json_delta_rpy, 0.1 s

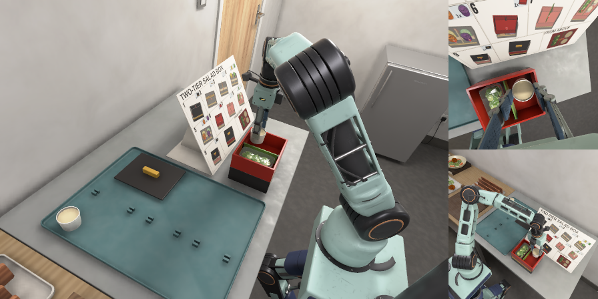R 367 -264 150, -1 -13 -99, 0 -99 13, 53. Base. Camera 229 491 663, 24 -73 -64, -90 -41 12

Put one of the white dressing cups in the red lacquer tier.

{"arm": {"position": {"x": 0.3, "y": -0.4, "z": -9.1}, "grip": 0.31}}
